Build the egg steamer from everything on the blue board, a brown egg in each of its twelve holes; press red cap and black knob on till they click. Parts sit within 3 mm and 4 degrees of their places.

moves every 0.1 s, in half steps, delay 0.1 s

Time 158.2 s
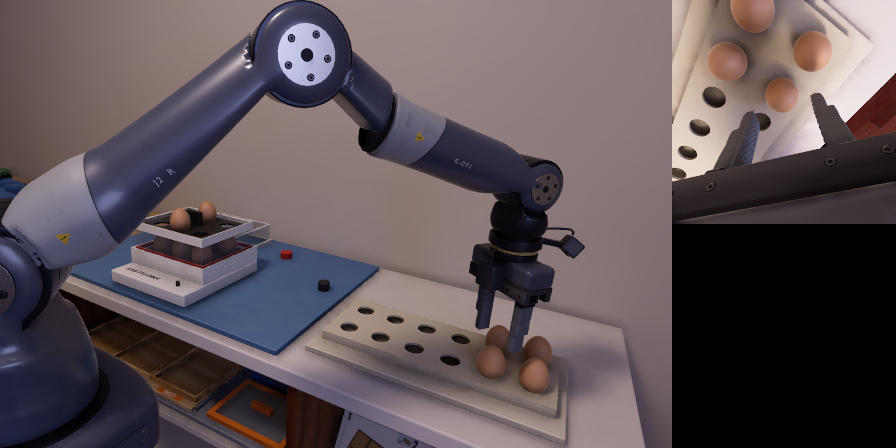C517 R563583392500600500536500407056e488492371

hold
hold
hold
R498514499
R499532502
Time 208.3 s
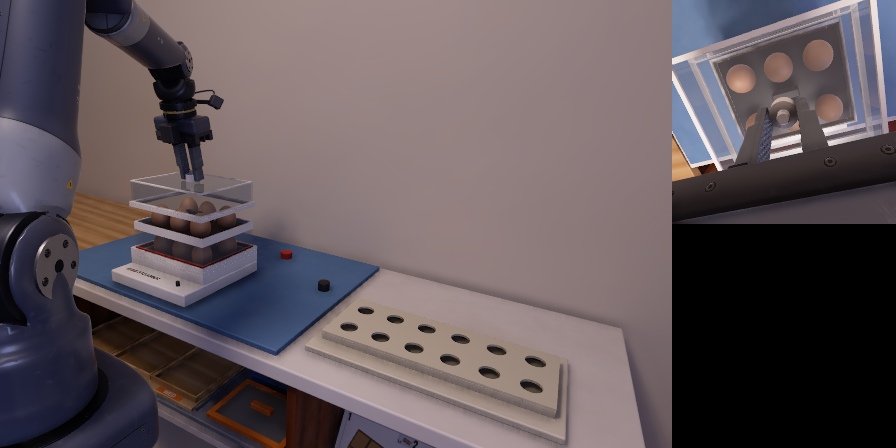C517 R425551478509598515588499452027e418463391

R501530498
R502522497
R502516497
R501508498
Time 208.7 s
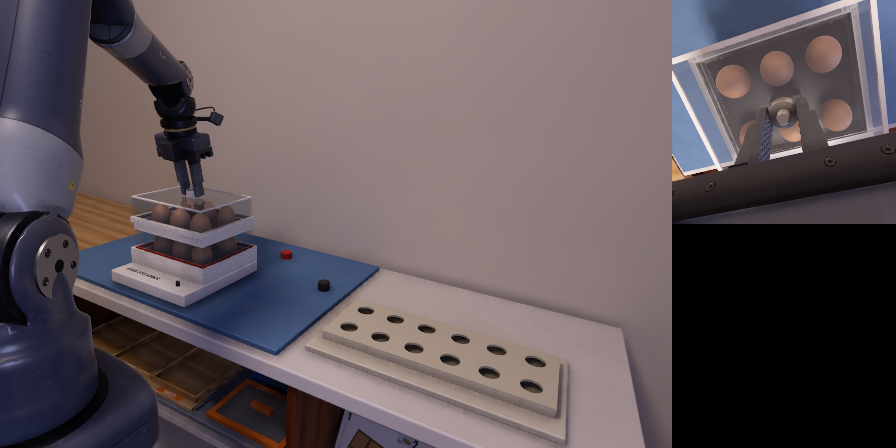C517 R425558478509598515588499452027e418464393

hold
hold
R502500497500500500515
hold
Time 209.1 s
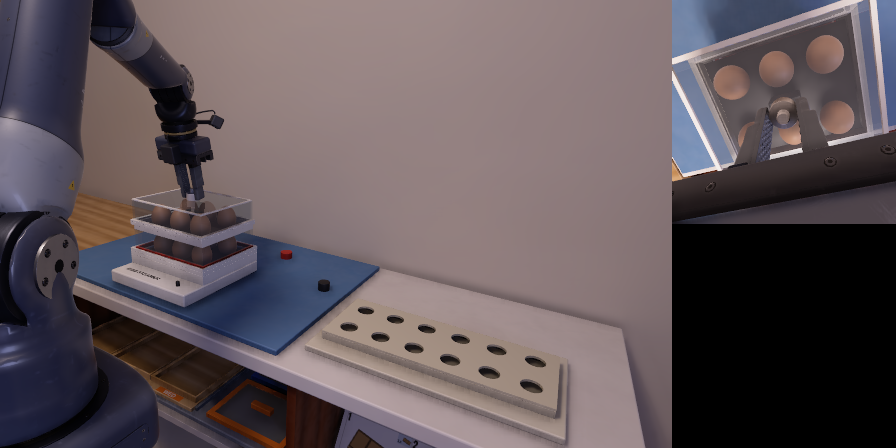C517 R425558478509598515588500452028e418464393

R501500498
hold
hold
hold
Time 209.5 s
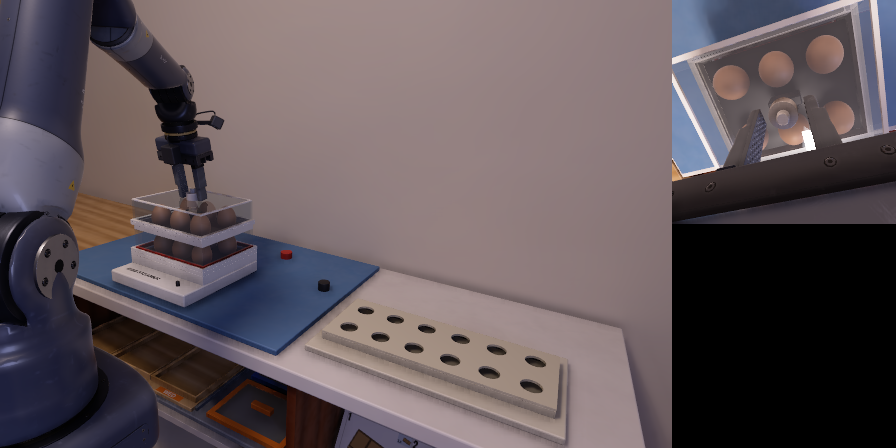C517 R425559478509598515588499452042e418464393

R499486497
R503472499500500500506
R512454507
R527444521
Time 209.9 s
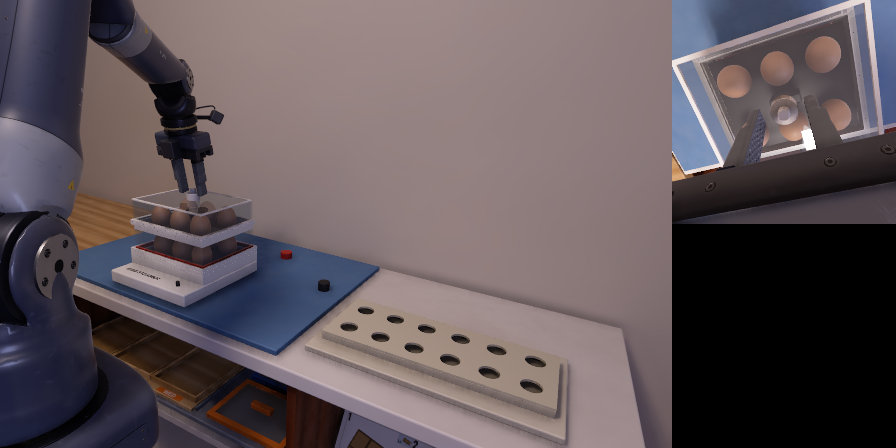C517 R425555478509598515588499452047e418464392

R552468545499500502500
R577502566496500502500
R588528575494500503500
R587540573494500503500
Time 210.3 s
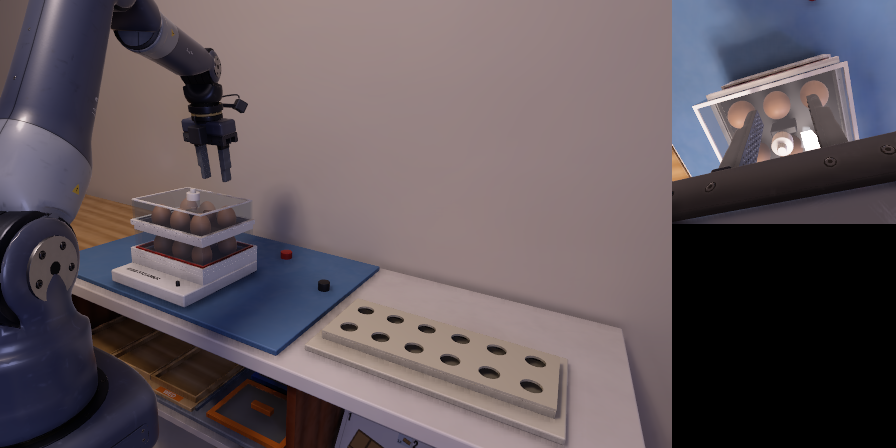C517 R440552492507599512588500453048e424471404

R585546564492500505500
R586552558492500505500
R588562547492500505500
R585570534494502503500
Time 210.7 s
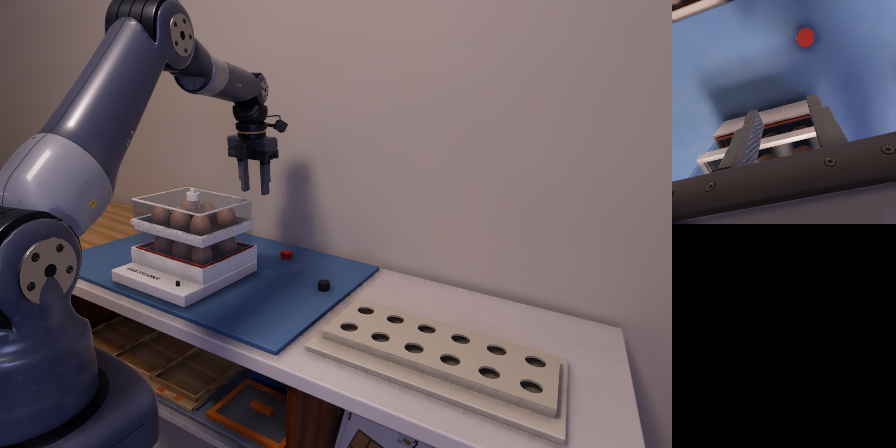C517 R456561504504600507588500453048e433484418

R575586519494502503500
R559596507495500504500
R539598500495500504500
R519586500496500502500
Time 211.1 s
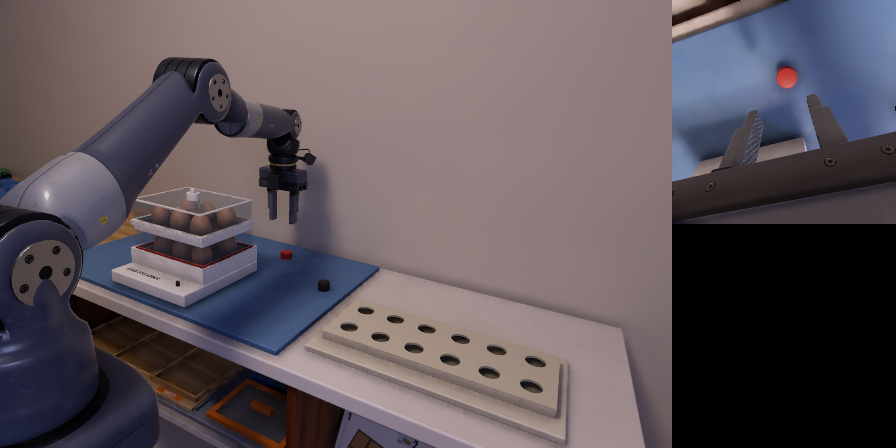C517 R471581508500600501588500452048e443503428

R507562500
R503538499
R499516497
hold
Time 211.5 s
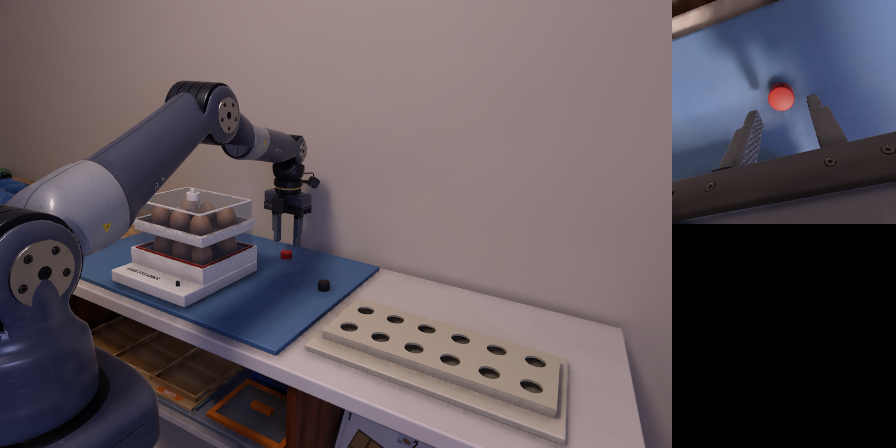C517 R472593508500600500588500452048e446511432

hold
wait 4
R499496497
hold
hold
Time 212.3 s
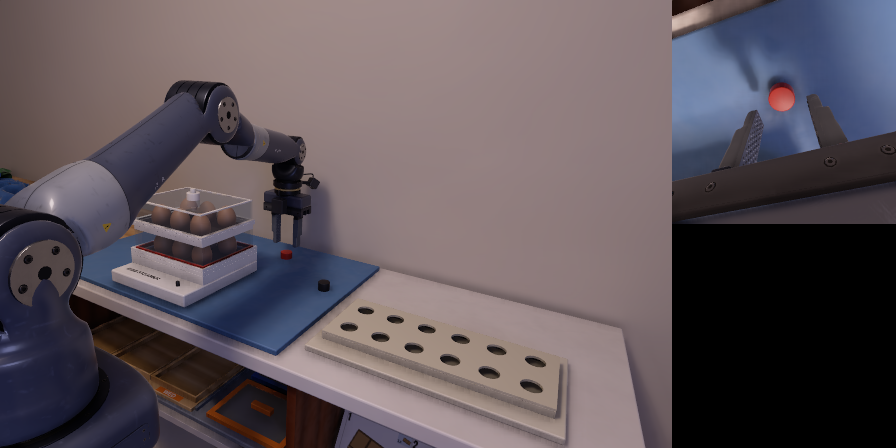C517 R472593508500600500588500452048e445511432

hold
R500508500
R501520503
R501532503
R500536500
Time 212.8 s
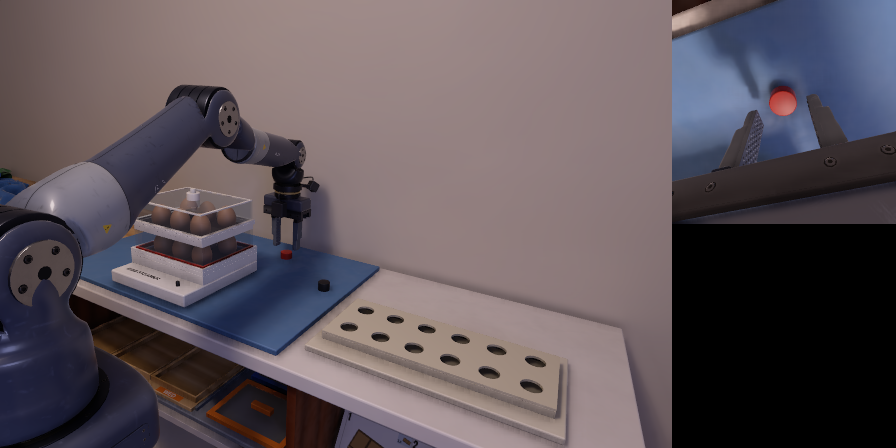C517 R472596509500600500588500452048e446513432

R500530500
R501518498
R501506498
hold
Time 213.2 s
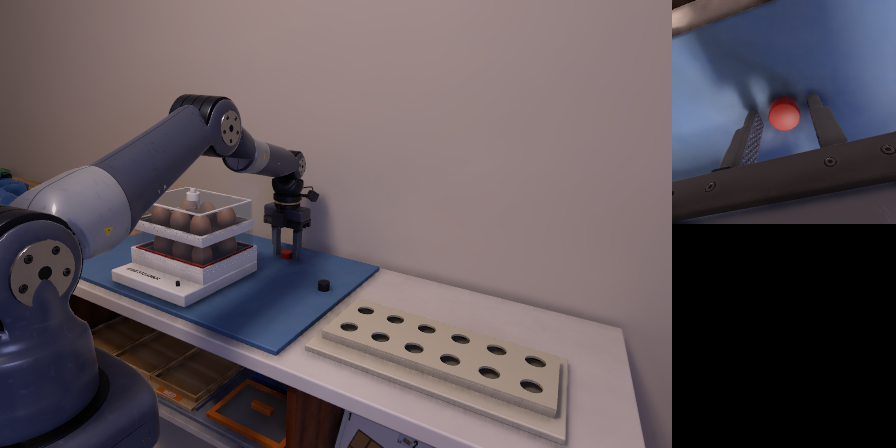C517 R472602509500600500588500452048e446516434

hold
R499498497500500500473
hold
hold
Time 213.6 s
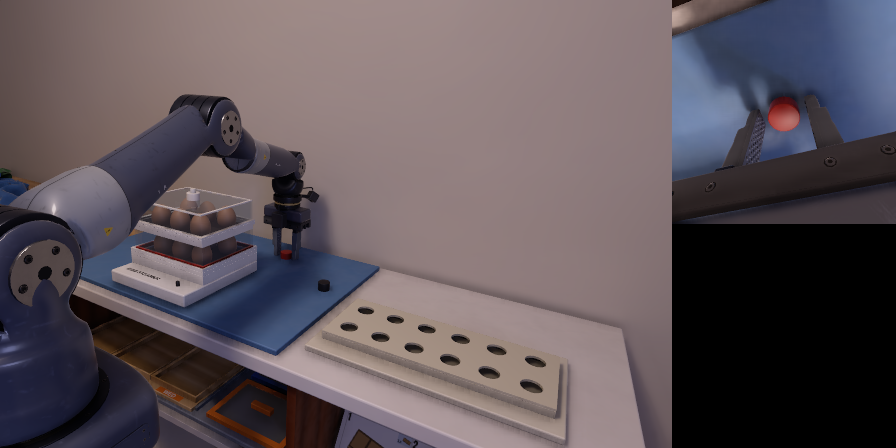C517 R472602509500600500588500452035e446516434

hold
hold
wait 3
R501486498
R501470498
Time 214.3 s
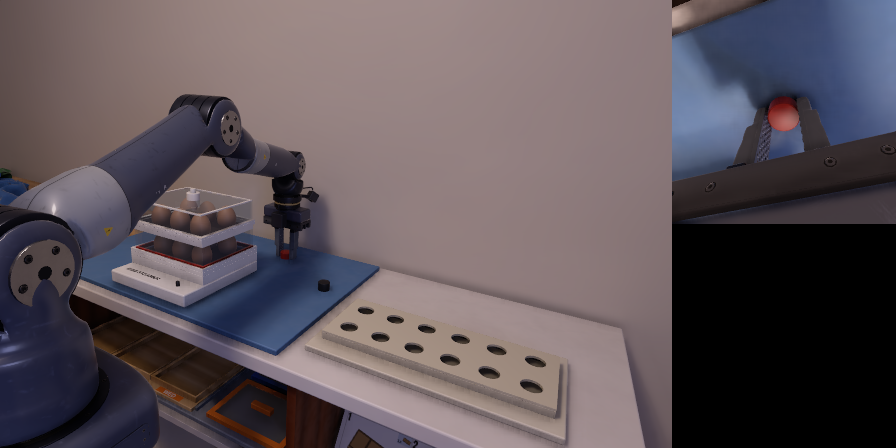C517 R472601509500600500588500452029e446516434

R499446497
R495424497
R486402496
R474388494
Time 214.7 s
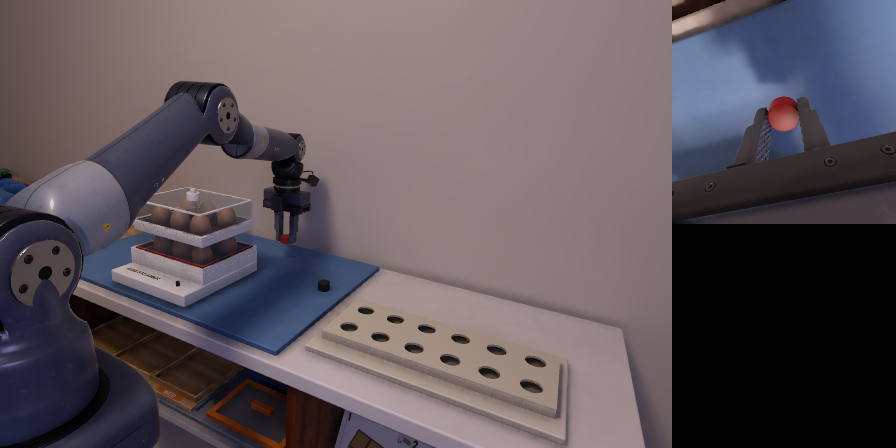C517 R471586509500600500588500452029e444509431

R453390489
R436402483
R422416470
R418426454
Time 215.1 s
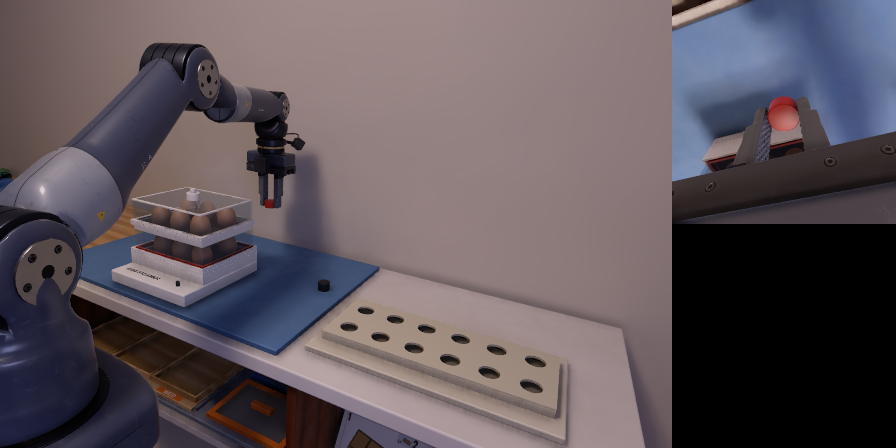C517 R460566507500600500588500452029e439498427

R415434440
R415442431
R416450427
R418454423
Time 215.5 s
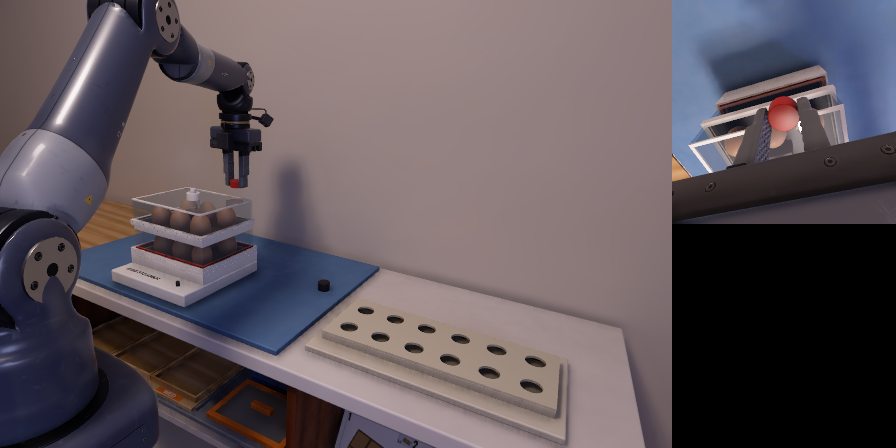C517 R442553494500600500588500452029e429480414

R424462427
R435472436
R457488456
R476502474
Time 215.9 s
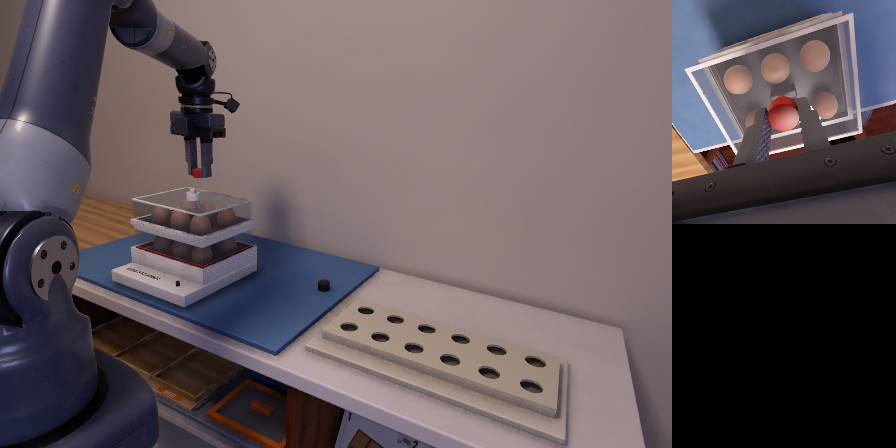C517 R426547479500600500588500452029e421468399

R490506489
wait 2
R502498497
R502500497
R501508498
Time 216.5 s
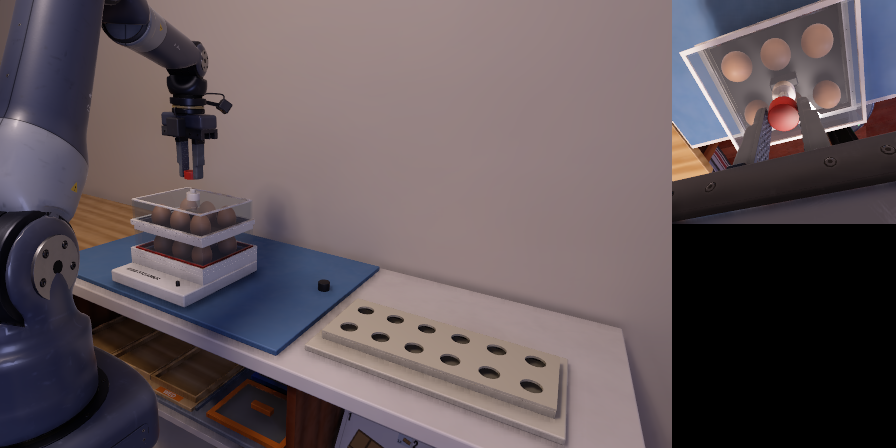C517 R424547477500600500588500452029e420466397

R500518500
R501522498
R501520498
R501516498
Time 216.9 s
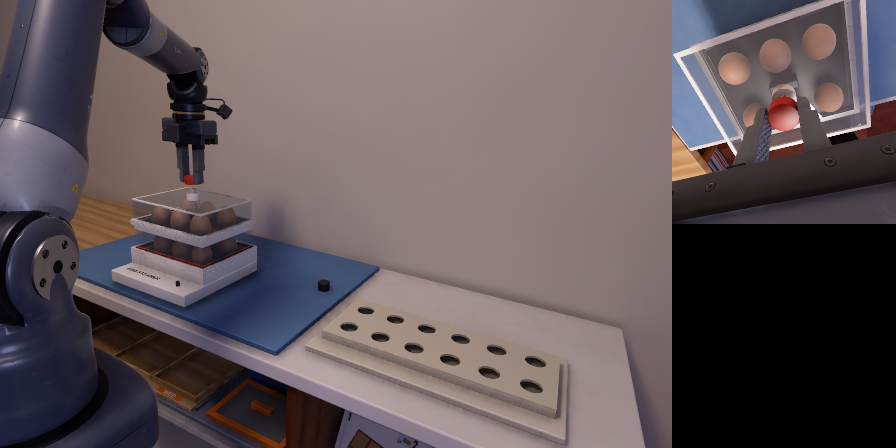C517 R424551477500600500588500452029e420467398

R501512498
R501506498
hold
hold
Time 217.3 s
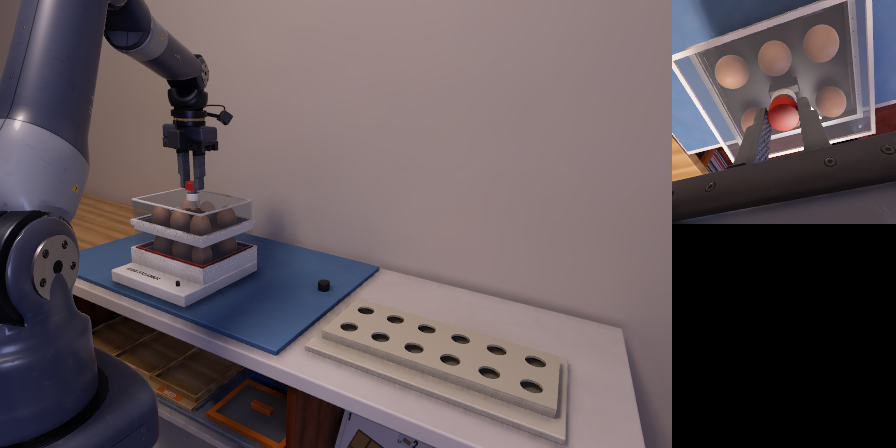C517 R424554477500600500588500452029e420467399

hold
R499500497
R501504498
R501508498
R499508497
R499508497
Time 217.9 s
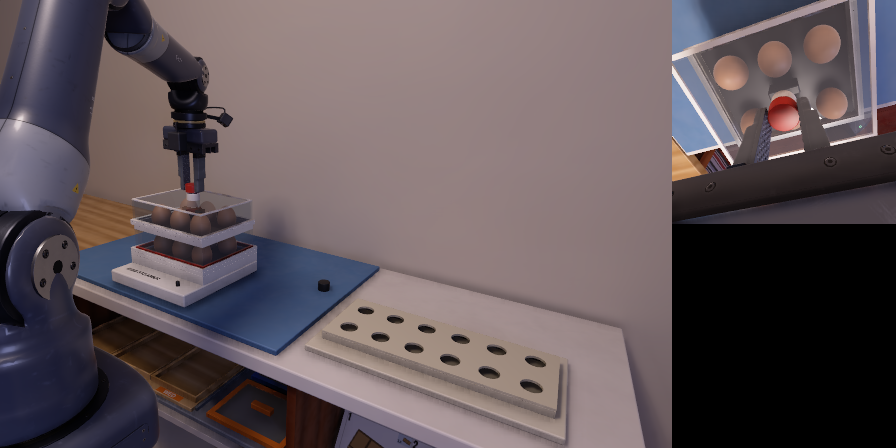C517 R424555478500600500588500452029e420467399

R499512497
hold
R499512497
R499512497500500500500
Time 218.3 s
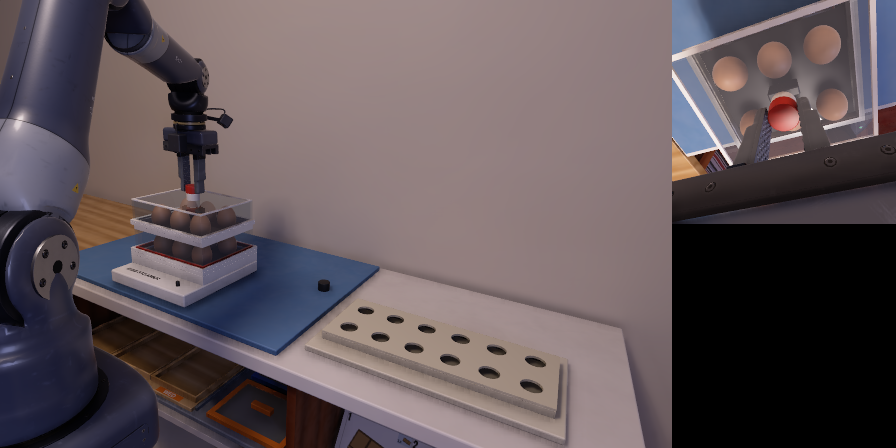C517 R424555478500600500588500452029e420467399

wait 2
R499504497
R502498497
R502496497
hold
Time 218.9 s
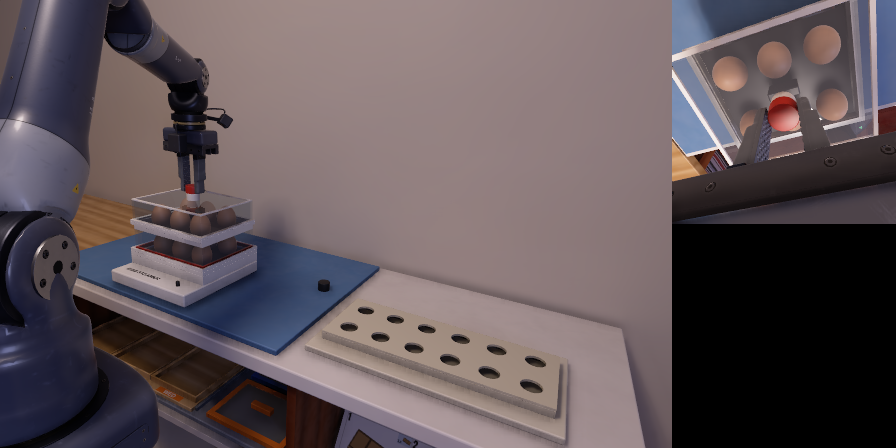C517 R424555477500600500588500452029e420467399

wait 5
R501498498
R501500498
hold
R499500497500500500517
hold
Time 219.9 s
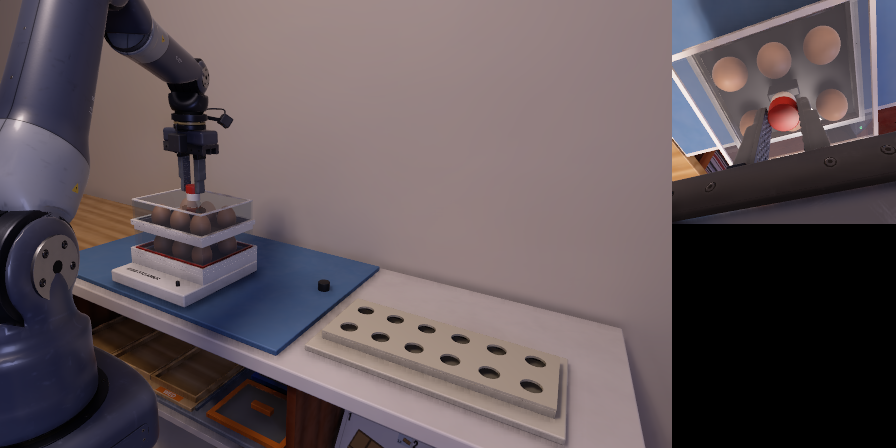C517 R424555478500600500588500452034e420467399

hold
R502498497
hold
hold
hold
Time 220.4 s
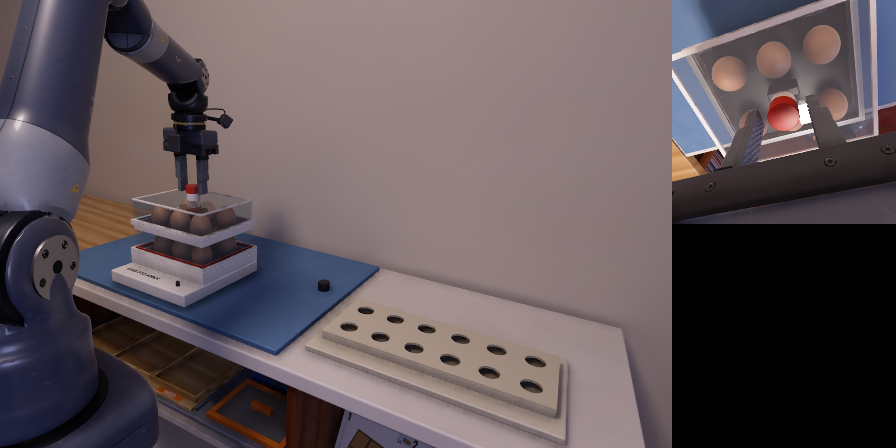C517 R424555477500600500588500452046e420467399

R501488498
R501476498
R501458498
R501448498
R502454497
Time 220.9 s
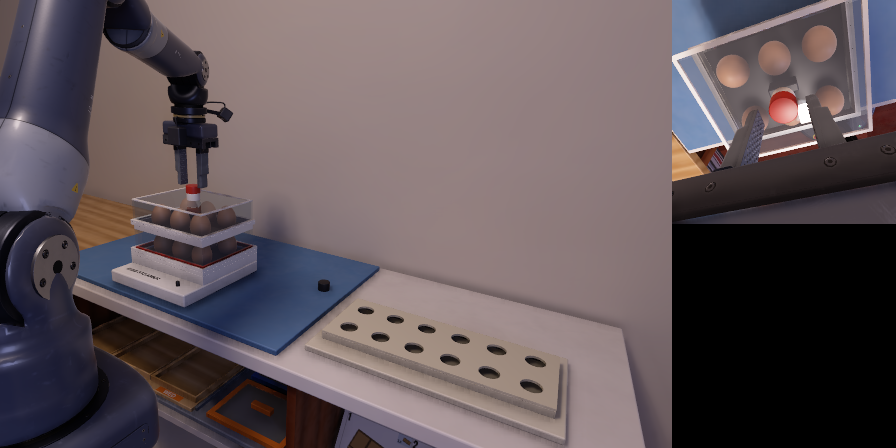C517 R424550478500600500588500452046e420466397

R500468496
R501484498
R501494498
hold
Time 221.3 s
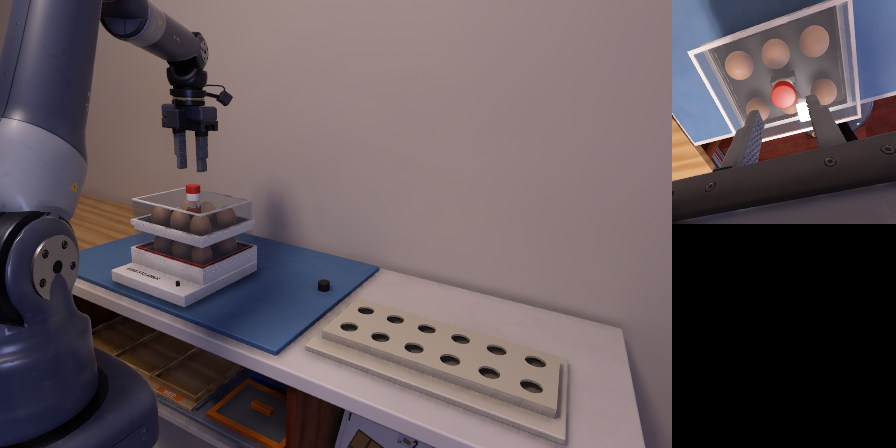C517 R424543477500600500588500452046e420465396

hold
hold
hold
R501500498
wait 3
B498497500
B491490500
B481479500
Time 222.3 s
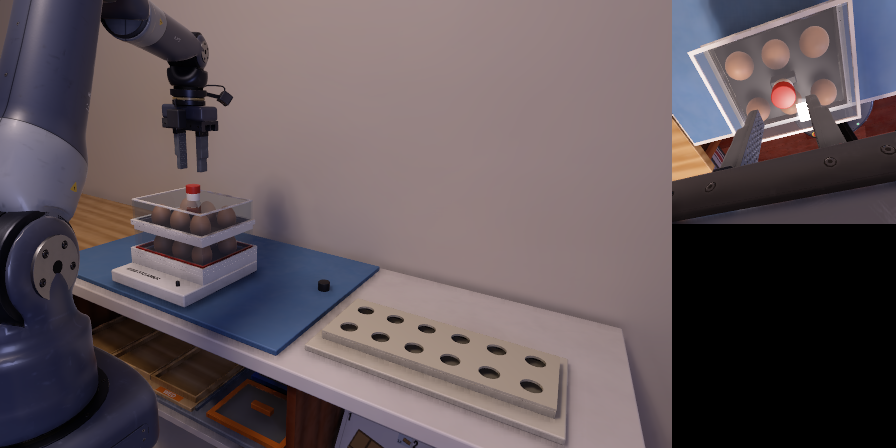C517 R425544477500600500588500452046e421466394

B471468500
B465461500
B462458499
B462457499
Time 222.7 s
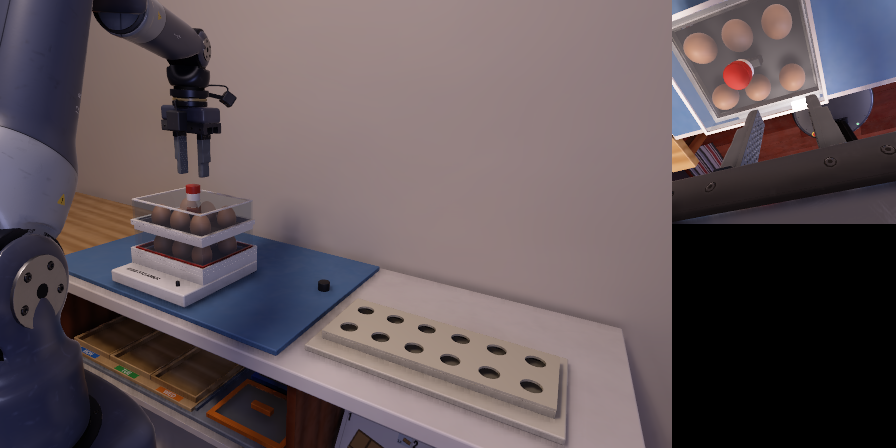C517 R431543458500600500588500452046e428465373

B464460500
B468465500
B476473500
B485483500
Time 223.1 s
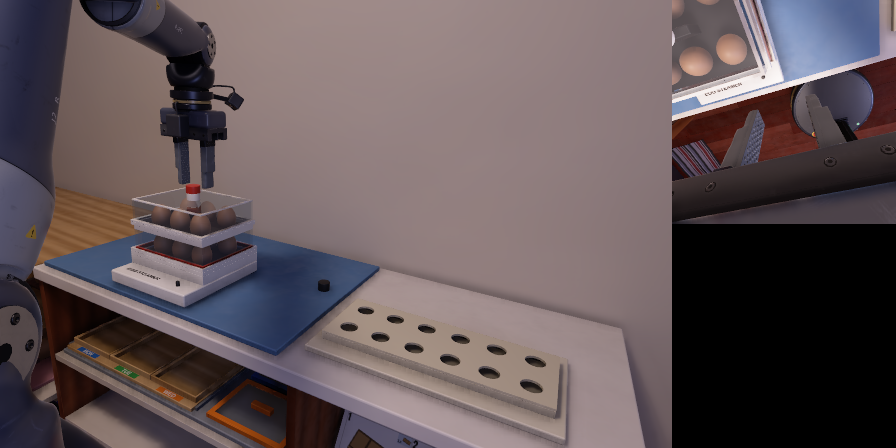C517 R439543437500600500588500452046e435466354

hold
hold
hold
hold
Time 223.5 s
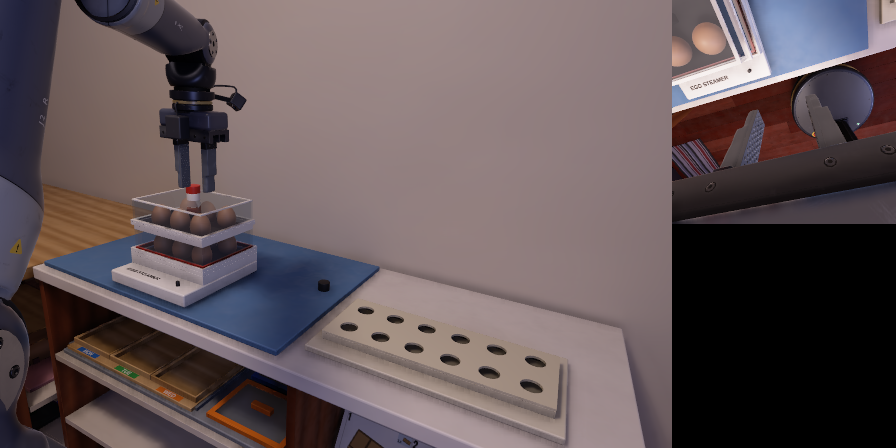C517 R440543434500600500588500452046e435466352

hold
R511506502
R523516509500500500497
R543532521504500498500
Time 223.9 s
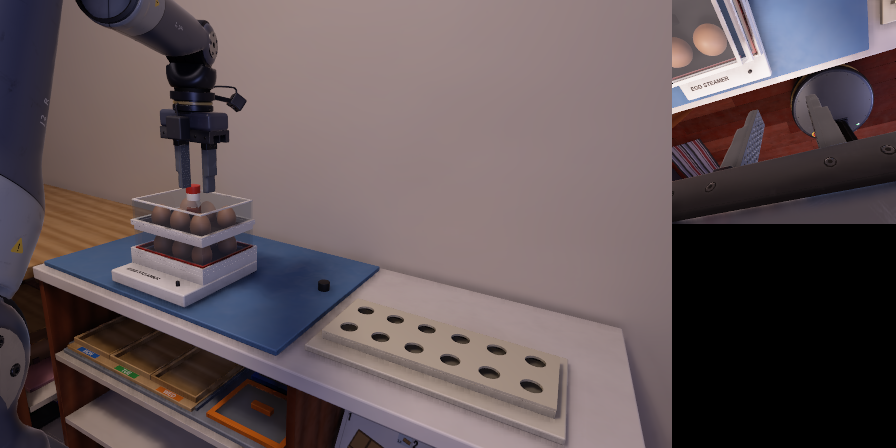C517 R441544434500600500588500452046e435466353

R563548530508500495500
R579560540510500494500
R589568546514500492500
R591568547516500493500
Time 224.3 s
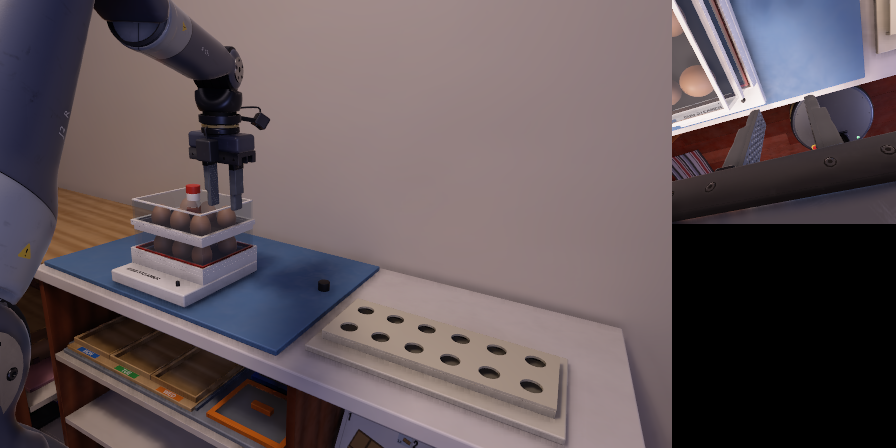C517 R453554441503600504588500452043e440470359

R593568548517500491500
R593568548517500491500
R591570547517498491500
R591572547515498490500
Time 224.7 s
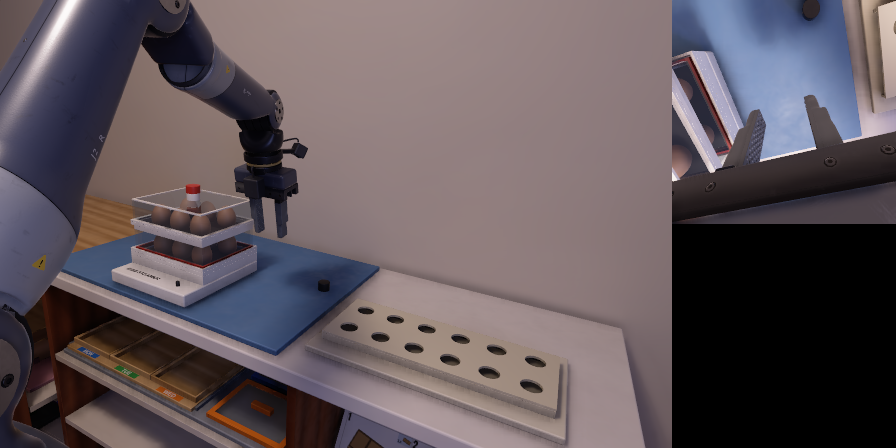C517 R475571453509598517588500452043e451481371

R589572546515500490500
R579568540513500494500
R565558531510500494500
R543544521
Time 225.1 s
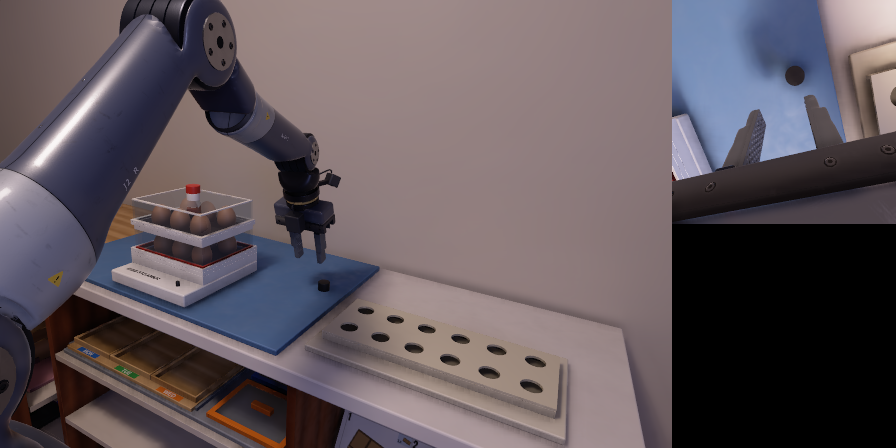C517 R491585462513596525588500452043e458491377

R522530510
R507514504
hold
hold
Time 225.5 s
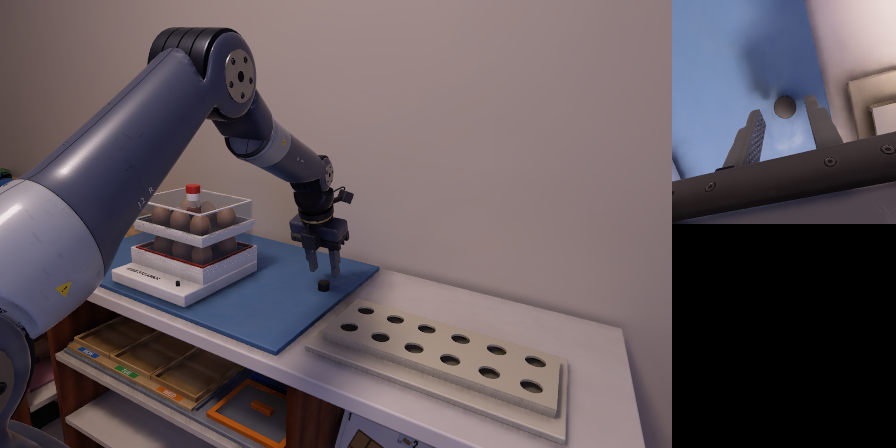C517 R497592466515595527588500452043e461497380

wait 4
R499496497
hold
hold
hold
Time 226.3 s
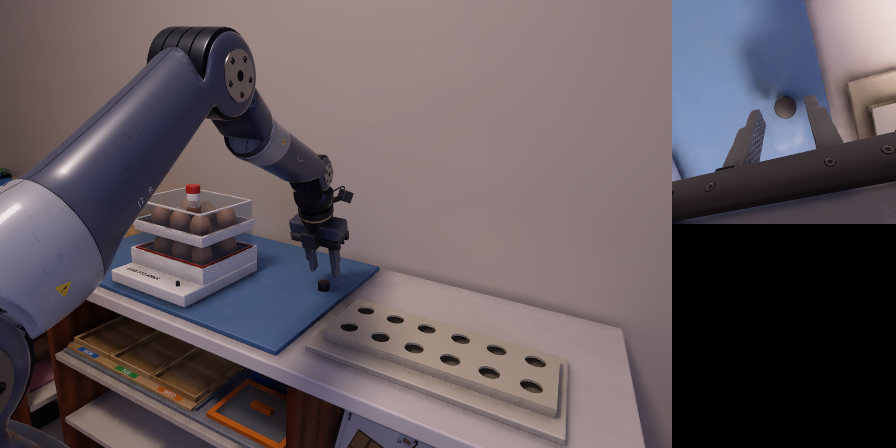C517 R497592466515595527588500452043e461497380

R500510500
R500520500502500501500
R500532500
R499536497
R499532497
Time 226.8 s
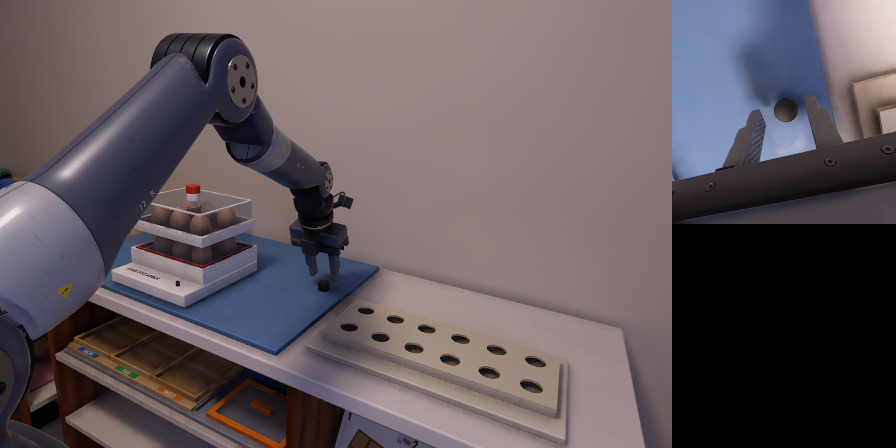C517 R497597466515595527588500452043e462500382

R499518497
R499508497
hold
hold
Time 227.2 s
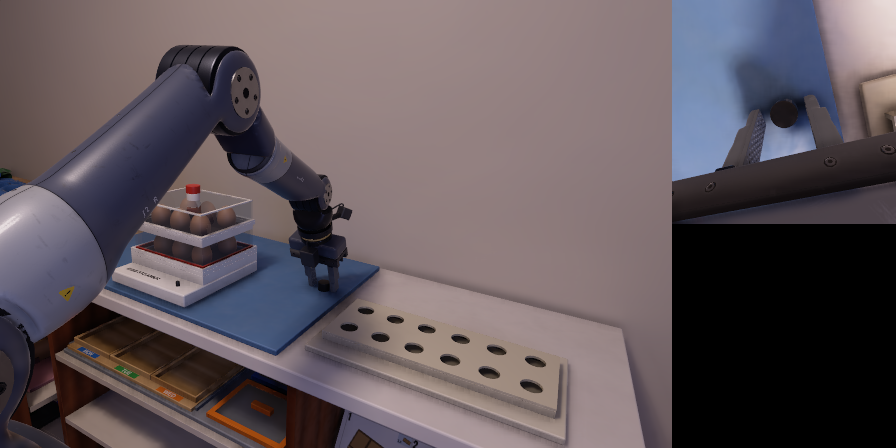C517 R497601466515595528588500452043e462502383

R501498498500500500473
hold
hold
hold
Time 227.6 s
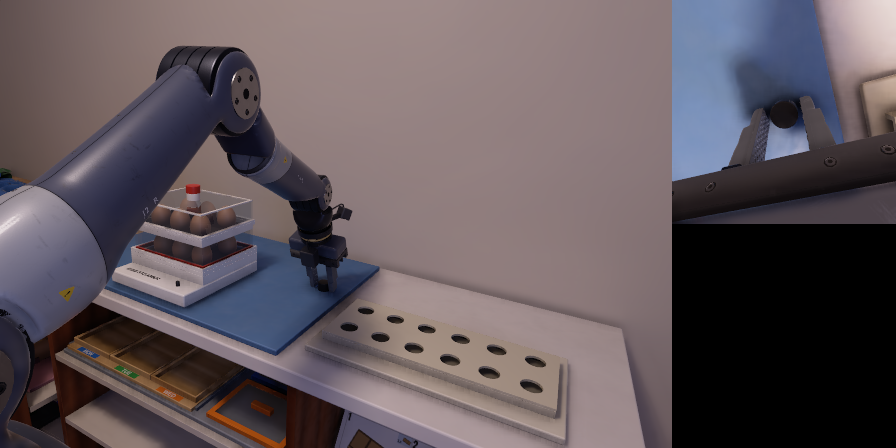C517 R497601466515595527588500452031e462502383

hold
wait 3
R499486497
R499470497
R496446495
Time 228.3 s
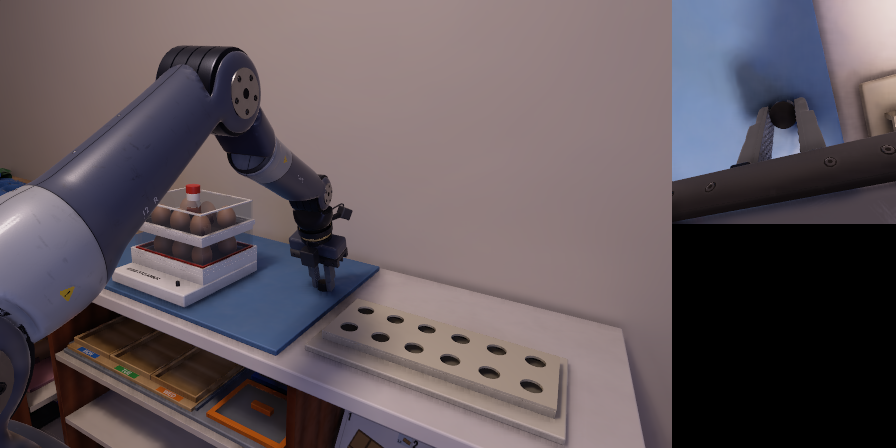C517 R497599466515595528588500452024e462500382

R486428489
R462418473
R440422456
R422438440
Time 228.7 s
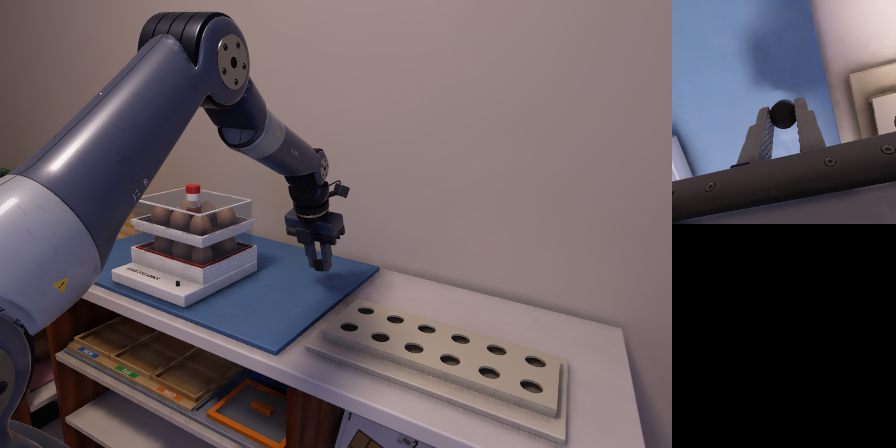C517 R492585462515595528588500452024e456487374

R410462433
R406480431
R402492430
R399496431
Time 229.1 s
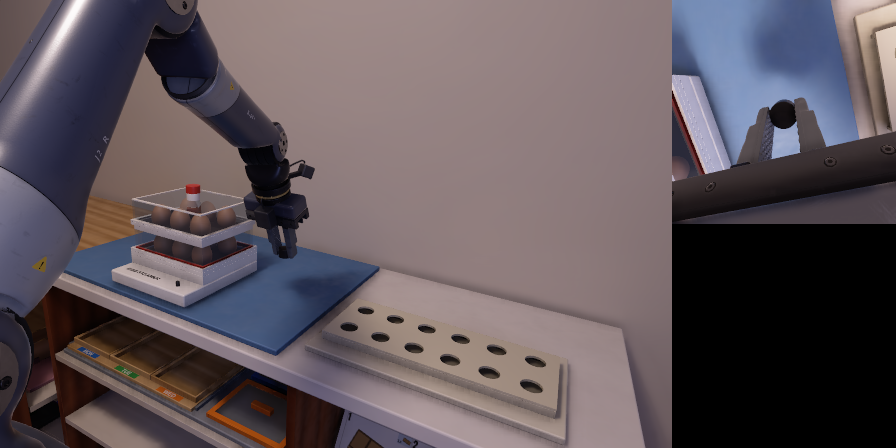C517 R472577448515595528588500452024e445473363

R395498438
R391498449
R389500464
R386500493
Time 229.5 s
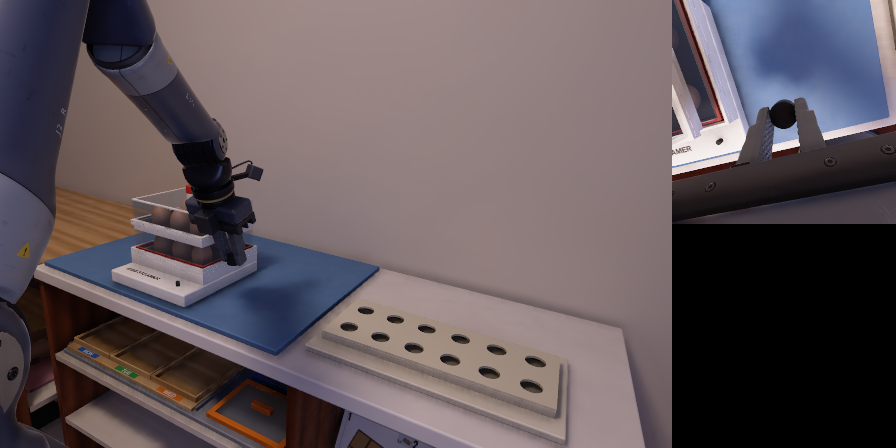C517 R449577436515595528588500452024e434467355

R392502525
R408518541
R432530541
R460532525
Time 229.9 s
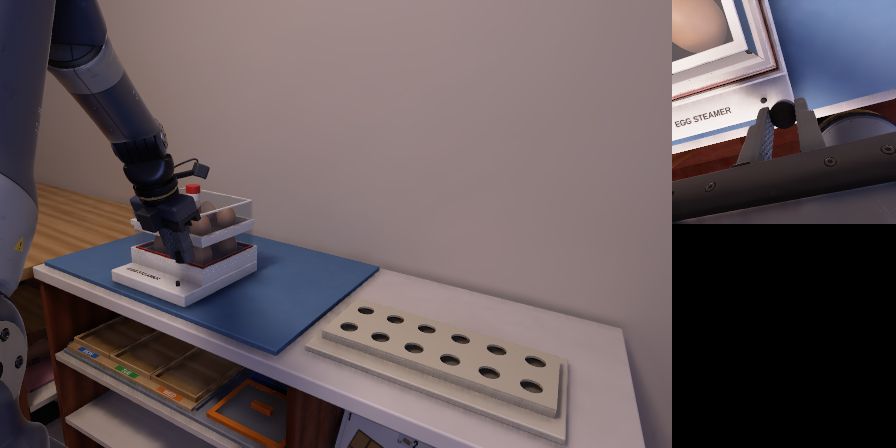C517 R429579440515595527588500452024e427470359

R482528510
R497516501
R501504498502500501500
hold
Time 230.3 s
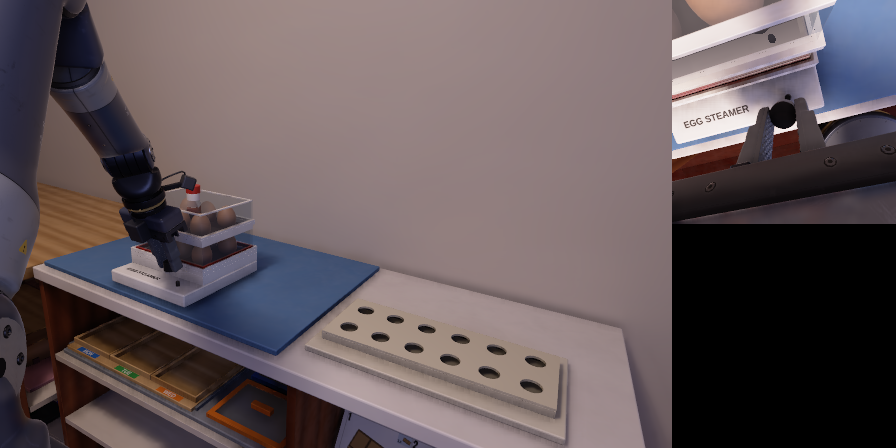C517 R424585444515595527588500452024e424474365

hold
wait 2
R504498498
hold
hold
